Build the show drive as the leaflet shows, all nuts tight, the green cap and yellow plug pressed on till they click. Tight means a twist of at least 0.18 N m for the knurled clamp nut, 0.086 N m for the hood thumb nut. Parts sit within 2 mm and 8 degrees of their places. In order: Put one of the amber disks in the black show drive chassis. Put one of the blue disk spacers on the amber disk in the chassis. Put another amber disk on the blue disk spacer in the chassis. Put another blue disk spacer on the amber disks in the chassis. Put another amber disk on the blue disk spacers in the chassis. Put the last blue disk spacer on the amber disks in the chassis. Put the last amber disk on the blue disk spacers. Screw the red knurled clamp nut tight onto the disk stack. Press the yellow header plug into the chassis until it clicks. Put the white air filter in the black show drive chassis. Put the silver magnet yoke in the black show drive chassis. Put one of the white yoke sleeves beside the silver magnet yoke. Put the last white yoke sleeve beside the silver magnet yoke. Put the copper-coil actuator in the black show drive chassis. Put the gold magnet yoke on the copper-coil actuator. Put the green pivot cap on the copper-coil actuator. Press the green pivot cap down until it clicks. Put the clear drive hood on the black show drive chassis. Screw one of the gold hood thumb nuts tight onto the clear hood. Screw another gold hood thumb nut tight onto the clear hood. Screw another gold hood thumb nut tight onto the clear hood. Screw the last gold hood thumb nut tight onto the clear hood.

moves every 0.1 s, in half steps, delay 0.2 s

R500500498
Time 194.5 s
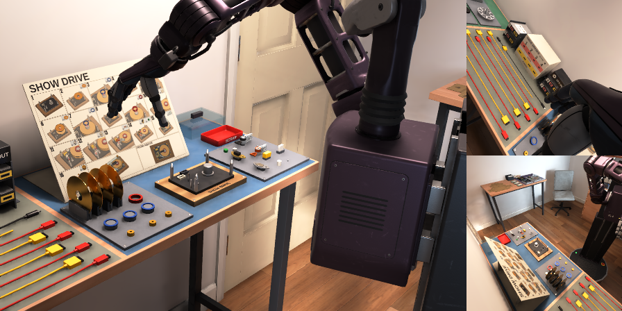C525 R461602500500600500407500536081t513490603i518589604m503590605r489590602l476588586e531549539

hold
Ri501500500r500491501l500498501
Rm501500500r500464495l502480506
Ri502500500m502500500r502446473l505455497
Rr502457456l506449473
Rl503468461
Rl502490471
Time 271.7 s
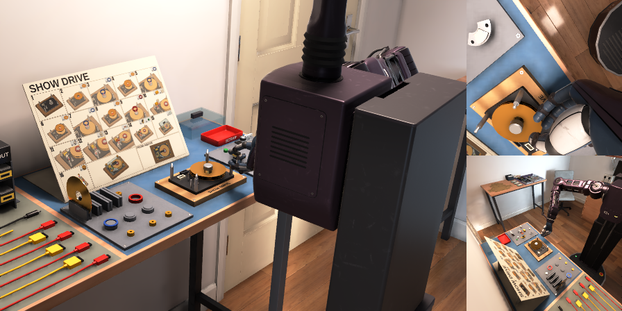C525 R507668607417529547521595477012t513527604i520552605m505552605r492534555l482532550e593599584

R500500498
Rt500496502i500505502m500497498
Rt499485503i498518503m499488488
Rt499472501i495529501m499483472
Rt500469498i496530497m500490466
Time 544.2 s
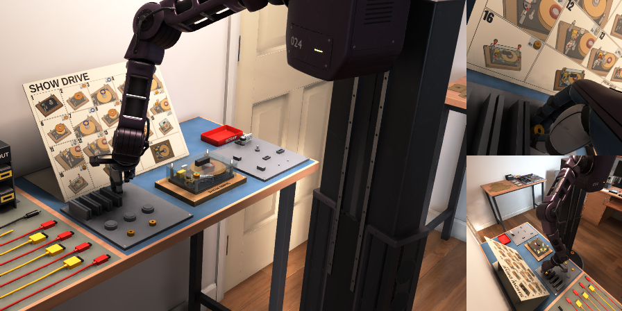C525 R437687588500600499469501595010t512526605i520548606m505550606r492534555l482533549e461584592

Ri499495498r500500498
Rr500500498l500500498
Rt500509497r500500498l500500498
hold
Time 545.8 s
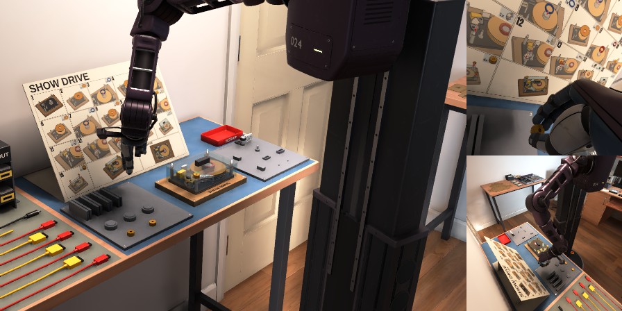C525 R447672597500600499485501599009t512527604i520548605m505549605r492535548l482535543e464572607

R586494570502540498500t500509498i500497499m499495498
R586494570500540498500t501508498
R584494568500540498500
R586492568500540498500m500495498
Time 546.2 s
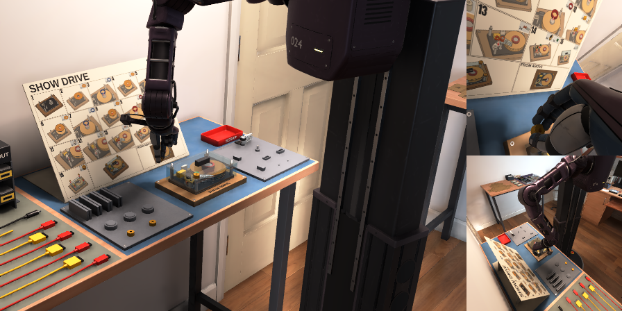C525 R462671609501600500509500600009t512527605i520547605m505550605r492536547l482535543e468569614

R586492568500540498500
R582492568500538500500
R576496562500536500500
R560502548500528498500
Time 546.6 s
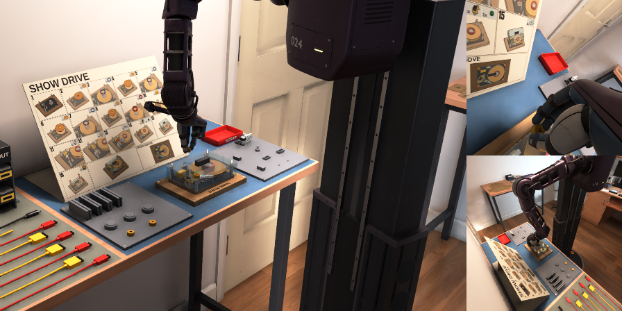C525 R479669623501600499537501593009t512527605i520547605m505550605r492536547l482535543e474564622

R540510530500518498500
R518508514
R506504502500504500500
hold
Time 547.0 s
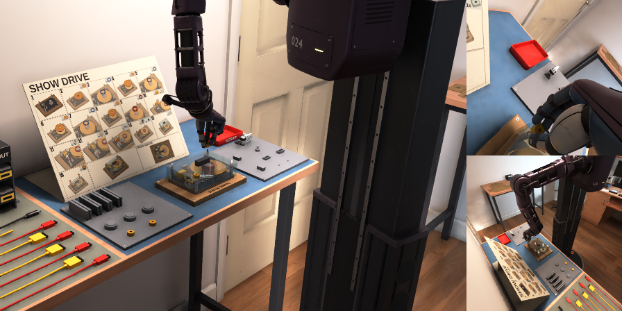C525 R490671633501600499552501585009t512527605i520547605m505550605r492536547l482535543e478562625

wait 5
R500500496
hold
hold
hold
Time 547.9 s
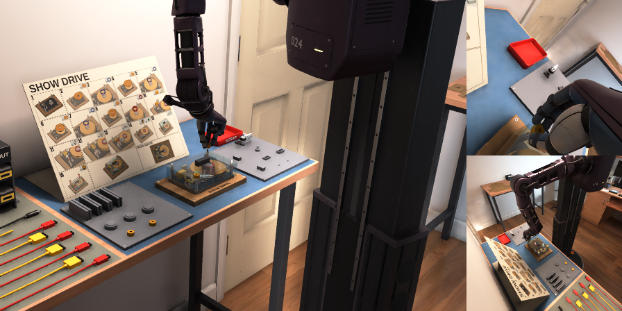C525 R490671632501600498553501585009t512527605i520547605m505550605r492536547l482535543e478562625

R500504498500500498500
R500510498
R500514498500500498500
R500512498
hold
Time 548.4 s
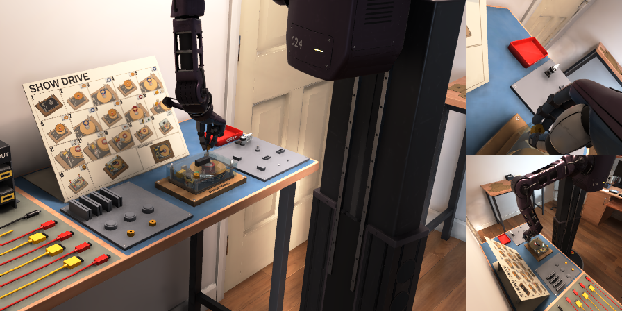C525 R490672633502600498553500585009t512527605i520547605m505550605r492536547l482535543e477563624

hold
Rt500510497i499497499
hold
hold
R502500498500516500500
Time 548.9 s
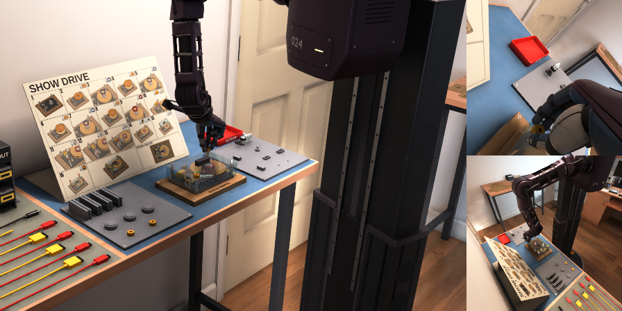C525 R490673632503600498553500585009t512527605i520547605m505549605r492536547l482535543e477565624

R502500498500540500500t500508498
R504500498500576500500t500507498i499498500
R506500498500608500500m500496498r500500501
R504500498500624500500l500500501
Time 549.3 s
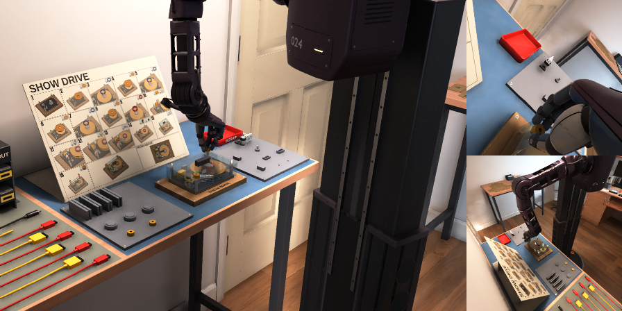C525 R490673632502600498567500574009t512527605i520547605m505549605r492536547l482535543e477564624

R504500496500626500500t501509497
R504500494500628500500t501511497i500498499m500496498
R504500494500628500500t502511497i500497499m500495498r499500499l500500499
R504500494498628502500t502510497
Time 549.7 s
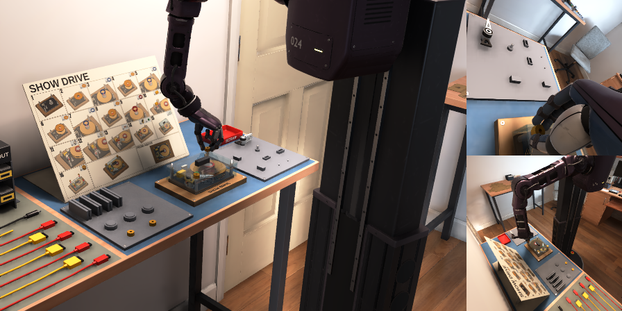C525 R491674633500600497600500498009t511526604i520547605m505549605r492536548l482535544e478564625

R502500492498628502500
R502500492498628502500
R500500492498628500500
R500500492500628500500
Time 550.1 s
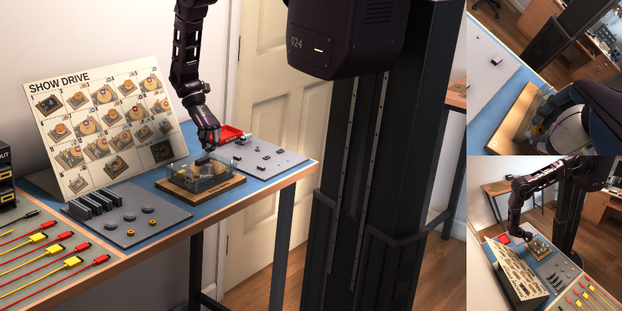C525 R491674632497600498561500421009t512527604i520547605m505550605r491536547l481535543e481567626

R498500492500628500500e518508508
R498500492500626502500
R496500494500626502500
R496500494500628502500
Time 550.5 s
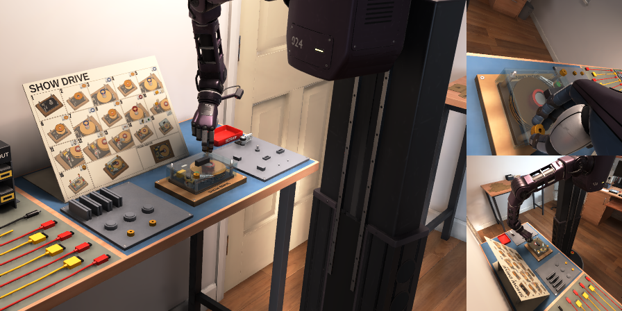C525 R491674632497600501467500406009t512526604i520547605m505549605r491536547l481535543e487569629

R496500496500628500500
R496500496500628500500
R496500498500630502500
R496500498500630502500
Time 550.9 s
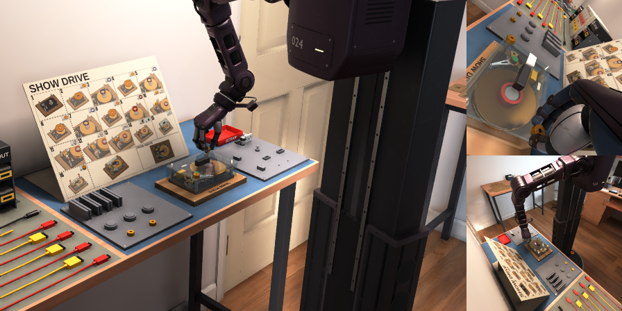C525 R490674632499600503406500466009t512526604i520546605m505549605r491536547l481535543e489569630

R498500498500620500500
R498500498500578500500t503510498
hold
hold
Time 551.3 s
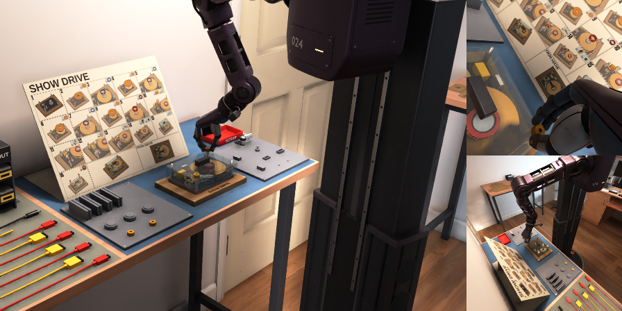C525 R490674632501600503409500541009t512526604i520547605m506550605r491536547l481535543e488569630

R500500498500500500500i499498499
Rt502507498m500496498r500500501l501500501
Ri499498499
Rt501503499i500499499m500498499
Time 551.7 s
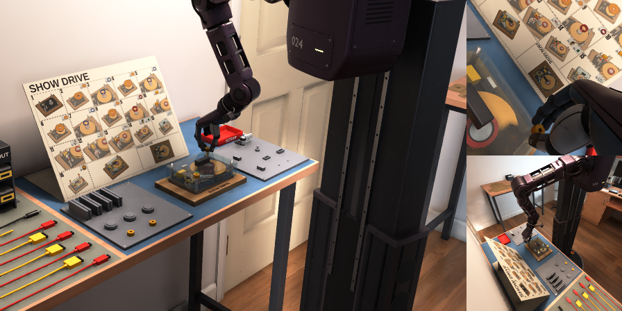C525 R490674632501600502410500544009t512527605i520547605m506550605r491536547l481535543e488569630

Rt500501500i501500500m499500500r500500499l500500499
R500500496502490500500t500498500i500502500m500502500
R500500498502474500500t500496500i500504500m500504500
R500500498502444500500t500495500i500508500m500506500r500500501l500499501
R500500498502408502500t500497500i500507500r500499504l501498503
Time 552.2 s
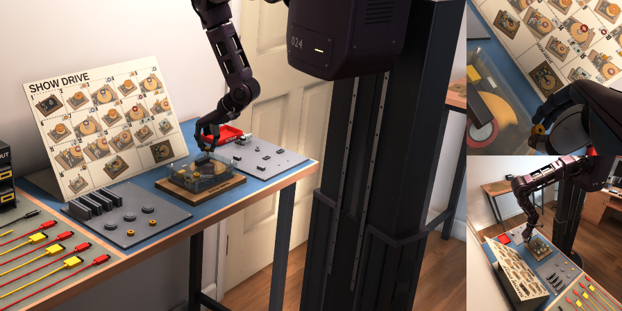C525 R490674632501600503409500542011t512525605i521548605m505551605r491536547l482535543e488569630

R500498498502382502500t501500500m500502500r500499503l501498505
R502498498502374500500t500501500r500499505l500499503e498504498
R502498498502372498500r500499504
R502500496502374498500t500501500r500499504l500500501
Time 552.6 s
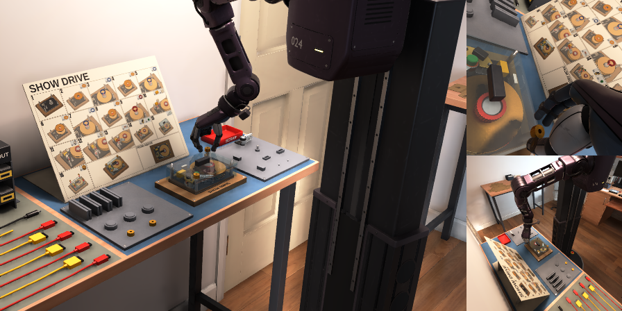C525 R490674632497600504403499475022t513522605i520556605m505556605r491535551l482533546e489570630

R502498496504374500500r500500502l501500501
R502498496504374500500r500500502l501500501
R502498496504372498500r500500501l501500501
R502500496504374496500l500500501
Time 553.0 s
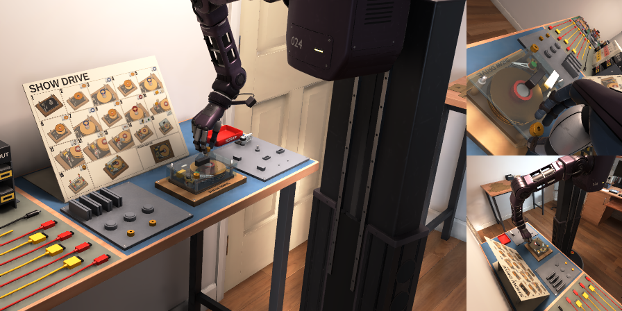C525 R490674632495600503448500415021t513523605i520556605m505556605r491534555l482533548e488570630

R502498498504374496500l500500502
R502498498504374496500
R500498498504372496500
R500498496504372496500
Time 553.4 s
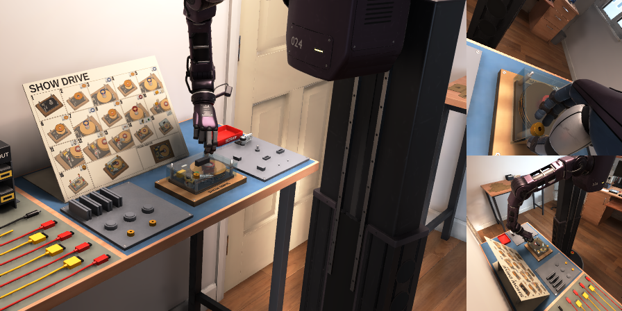C525 R491674632494600501533503406021t513523605i520556605m505556605r491534556l482533549e484568628

R500498496504374496500
R500500496502374496500
R500500494502378496500
R500498494504378498500
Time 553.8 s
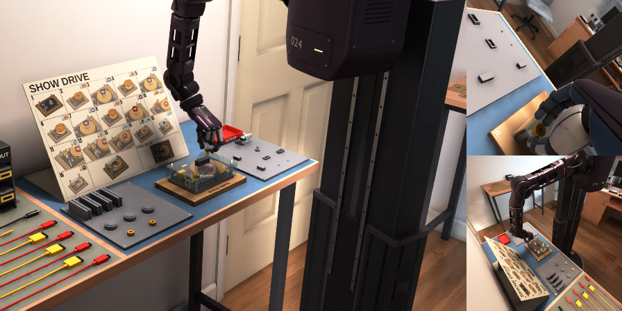C525 R491674633496600499594503467021t513523605i520556605m505556605r491534556l482533550e480565626

R500498494504378498500e484502488
R498500494504376498500
R496500494504392498500
R500498494502438500500
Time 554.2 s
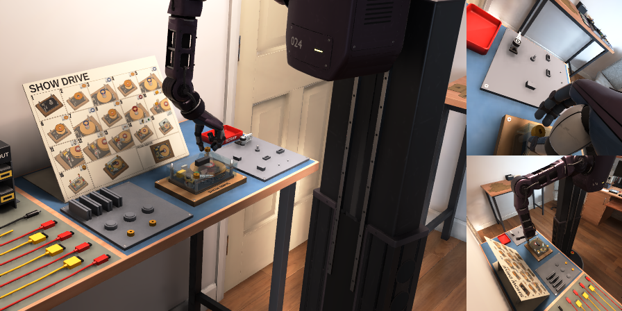C525 R491674633499600499587501549021t513523605i520556605m505556605r491534556l482533550e477564624

R502498494500478500500
hold
hold
R500500498
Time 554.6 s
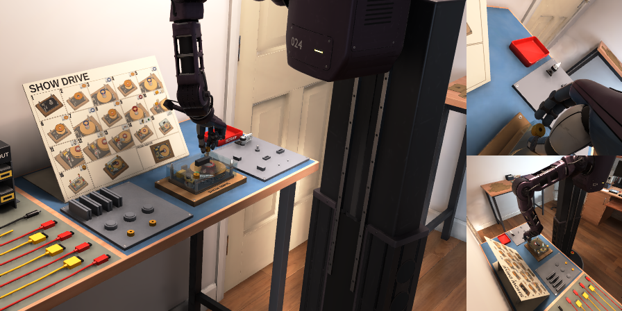C525 R490674632500600500553500585021t513523605i520556605m505556605r491534556l482533550e476565623

Rt500504500i500498500m500497500
Rt500506500i500496500m500495500
R502498498
Rt500505500i500496500m500495500
Rt500500499i500496500m500495500
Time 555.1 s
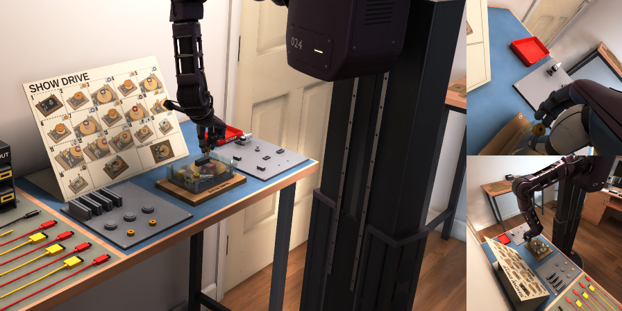C525 R490674632500600500553500585016t513526605i520554605m505553605r491534556l482533550e476565623

R502500498502502500500m500500499
Rt500500499i500496500m500501499
R500500498500514500500i500496501
R500498498500532500500i499498500
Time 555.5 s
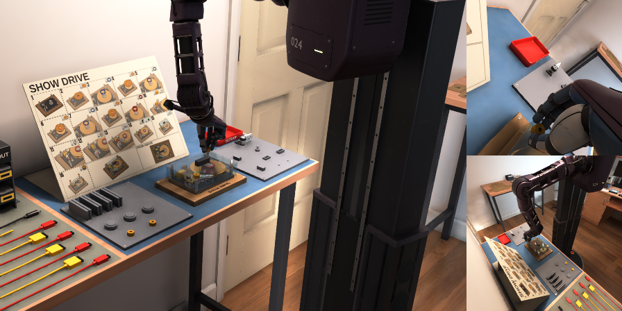C525 R490674632500600500554500584012t513525604i520549605m506551605r491534556l482533550e476566623

R502498498500566500500t500505499i499499499m500498500r500500499l500500499
R504498498500600500500r500500498l500500498
R502498498500622500500t501506499m500497500r500500497
R502498498500628500500l501500498
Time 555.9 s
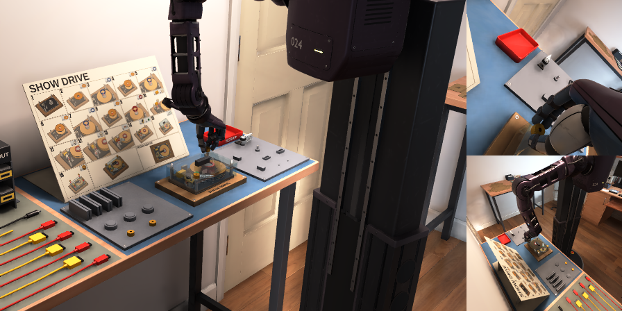C525 R490674632500600500571500570012t512525604i520548606m506551605r491534555l482533550e476565623

R502498496500626500500i499498499m500498499r500500498l501501498
R502498496500628502500t503506498i499497499r500501498
R500500496500628502500t503508498i499496499m499497499l500501498
R500498496500630502500t502509498r500501498
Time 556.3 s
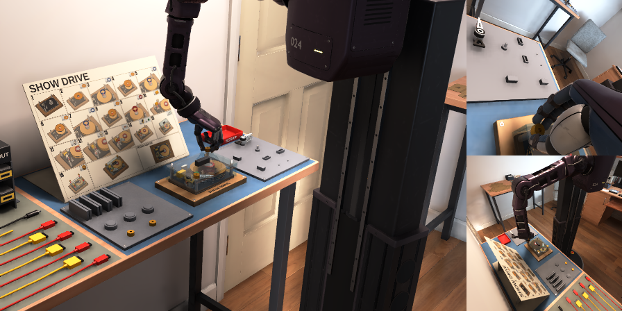C525 R491674632501600500600499492011t511526605i520549605m506550605r492534553l482533547e478565624

R500498496498628502500t502508498r500500498l500500498
R500498496498626502500i499495498r500500498
R500498496498628500500r500501498l500500499
R500498496500628500500
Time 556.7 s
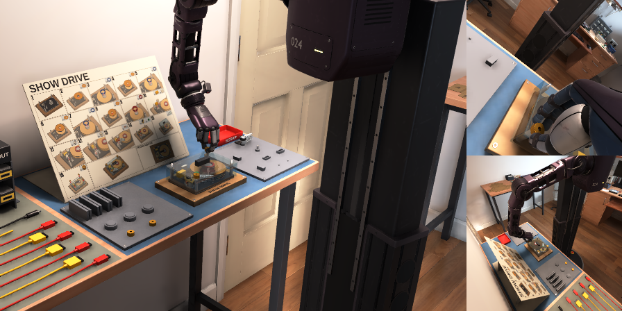C525 R490674632500600500556500417010t512527604i520549605m505549605r492535550l482534545e482568626

R498498496500630500500
R498498496500628502500
R498498496500628502500
R498498498500626502500
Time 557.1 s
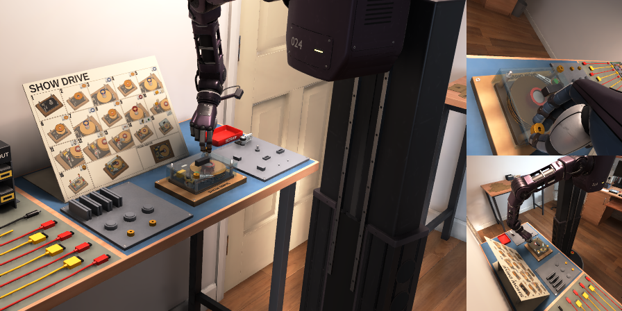C525 R490674632501600500471500404010t512527604i520549605m505549605r492535548l482534544e487570629

R498498498500628500500
R498498498500630500500e494500496
R498498498502628500500
R498500498502624500500
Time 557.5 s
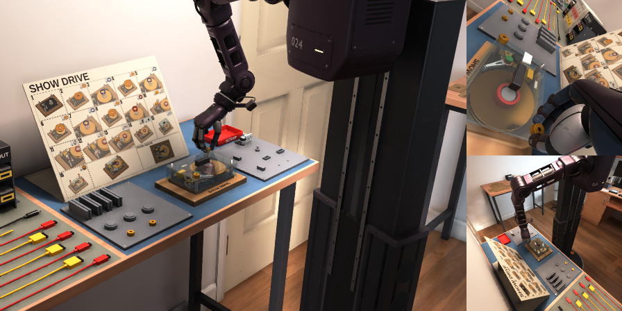C525 R490674632500600499407500462010t512526604i520549605m505549605r492536548l482534544e489569631

R500498498502588500500
R500498498
R500498498500508500500t502507499i500496499
Rt502505499m500498499
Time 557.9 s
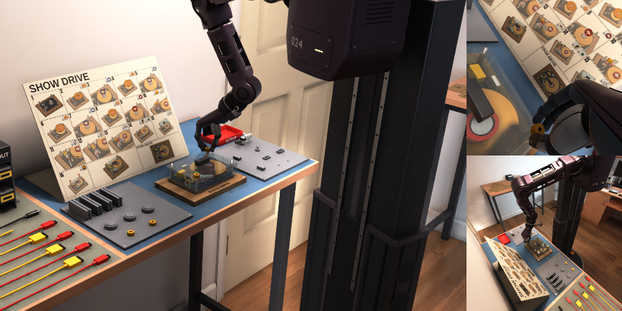C525 R490674632500600500410500543010t512527604i520549605m505549605r492536548l482534544e488570629

Rr500500501
Rt501503499i499498499m500499499
R498500498t500501500i499500500m500499500r500500499
R498500498500492500500t500498500i500502500m500502500r500500499
R498498498500478500500t500496500i500504500m500504500
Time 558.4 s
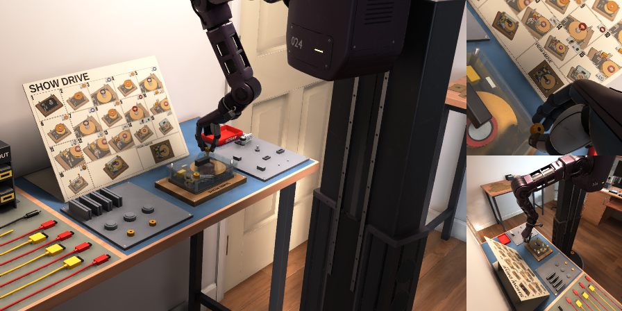C525 R490674632500600500410500544010t512526605i520549605m505549605r492535549l482534544e488569630

R500498498502452500500t500496500i500505500m500505500
R500500498502416500500
R500500496500388500500t500499500i500503500m500503500r500500502l500500501
R500498496500374500500t501501500l500499503
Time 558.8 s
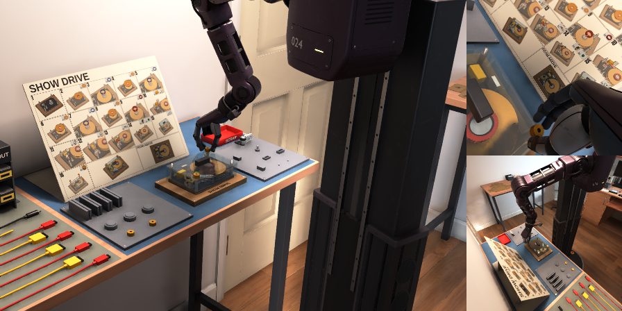C525 R490674632500600500402500522019t512522605i520553605m505553605r492535548l482534544e488569630

R502498496500372500500r500499505
R502498496500372498500i500501500
R502500496500372498500r500499504l500500501
R500498496500374498500m501500500l501500501
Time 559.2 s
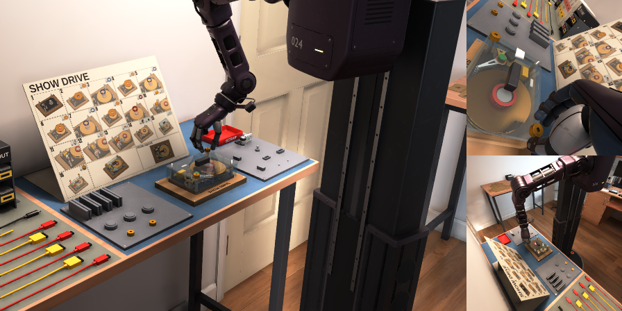C525 R490674632499600500414499449020t512522605i520555605m505555605r492535551l482533547e489569630

R502498496500374498500l501500501
R502498496500372498500r500500501l500500501
R502498496500372498500l500500501
R502498496500372498500l500500502
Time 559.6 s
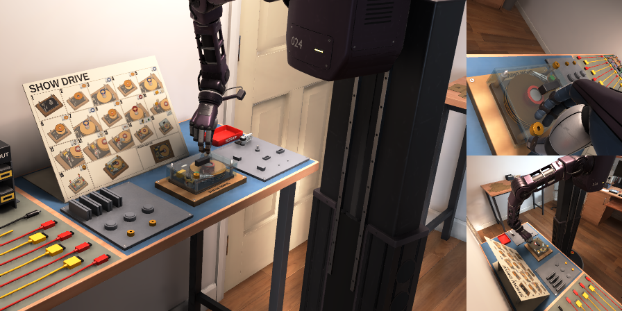C525 R490674632500600500496500400020t513523605i520556605m506556605r492534555l482533548e485570628

R502498496500374498500e468490482
R502498496500374498500
R500498496500374498500
R500498496500372498500
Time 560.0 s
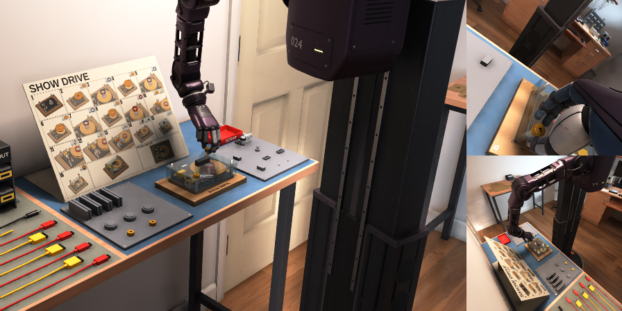C525 R491674633500600500568500427020t513523605i520556605m506556605r492534555l482533550e481568626

R500500496500372498500
R500500496500372500500
R500498494500372500500
R500498494500372500500
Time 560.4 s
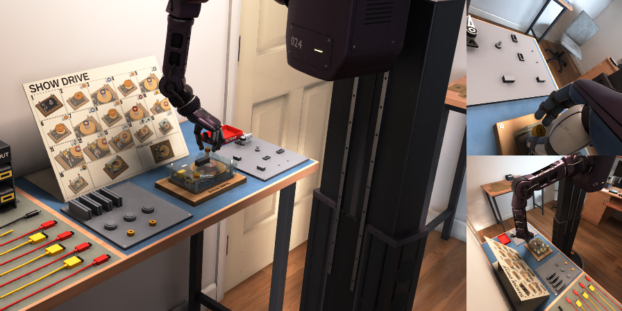C525 R491674633500600500600500506020t513523605i520556605m506556605r492534555l482533550e478565624

R500500492500390500500
R500500492500434500500
hold
hold
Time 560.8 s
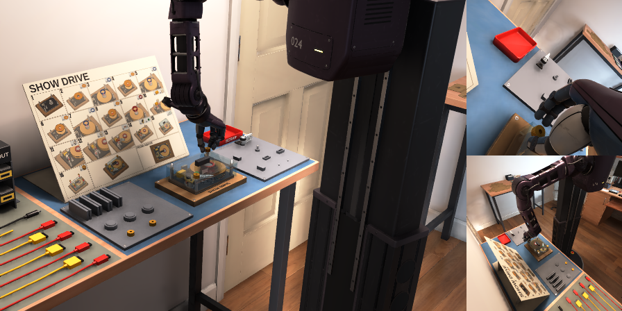C525 R490674633500600500561500579020t513523605i520556605m506556605r492534555l482533550e477565624

hold
hold
hold
R502498498
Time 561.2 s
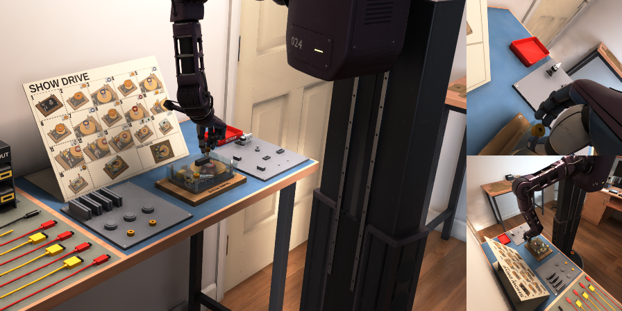C525 R490674632500600500553500585020t513523605i520556605m506556605r492534555l482533550e477566623

R504498498
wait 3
Rt500506500i500495500m500495500
R498498498
Rt500506500i500495500m500495500
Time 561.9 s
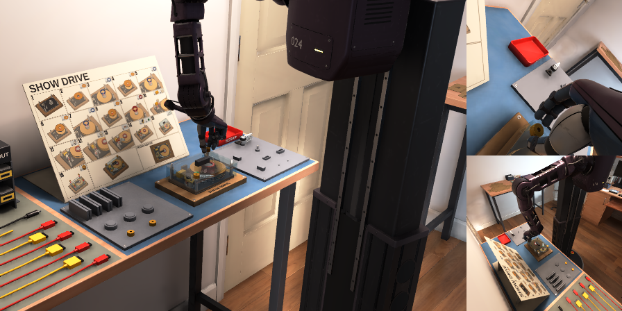C525 R491674632500600500553500585020t513523605i520556605m506555605r492534555l482533550e477565623

Rt500500499i500495500m500495500
R502500500500502500500i500495500m500499500
R502500500500504500500i500494500
R500500498500518500500t501503499i499499499m499498499
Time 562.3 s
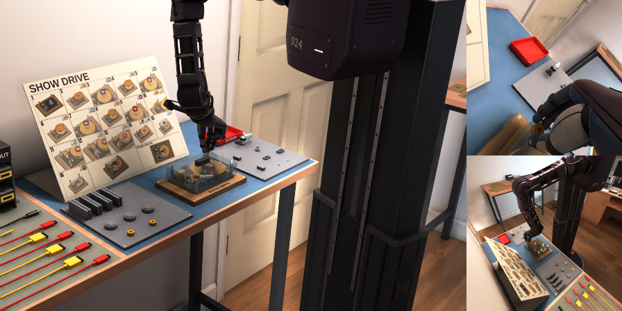C525 R490674632500600500553500585012t512525605i520550606m506550606r492534555l482533550e477565623

R500498496500536500500t501509498i499498499m499496499r500500499l500500499
R500498496500572500500t501508499i499500499m500497499r500500497l500500498
R502498498500606500500i499498499
R502498498500626500500i499497499l501500498
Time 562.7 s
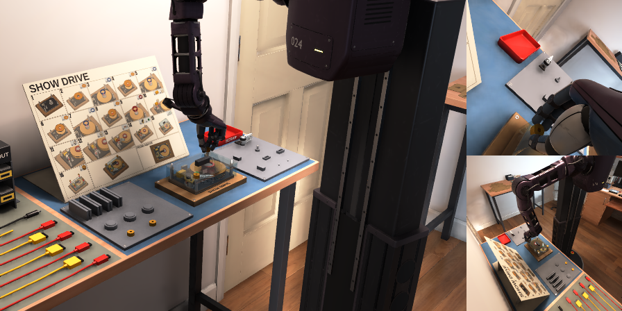C525 R490674632500600500567500574010t512526604i520548605m505549605r492534555l482533550e477565624

R502498498500630500500t501508498m500497499r500500498l501500498
R502500496500628500500m499496498r500500498
R502500496500628500500t502509498r500500498l500500498
R502498496500628502500r500500498
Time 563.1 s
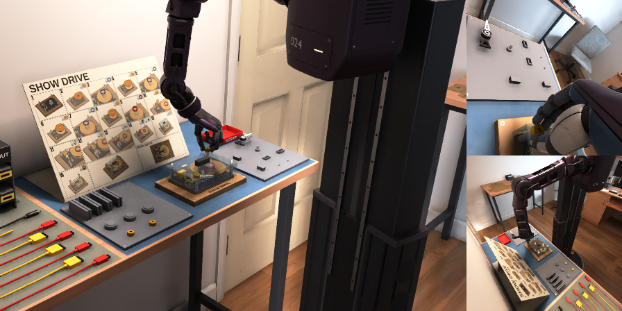C525 R491674632501600500600500498010t511526605i520548605m506549605r492534552l482533547e478565624

R500498496500628502500l500501498
R500498496500628502500r500501498
R500498496498628500500
R500498496498628500500
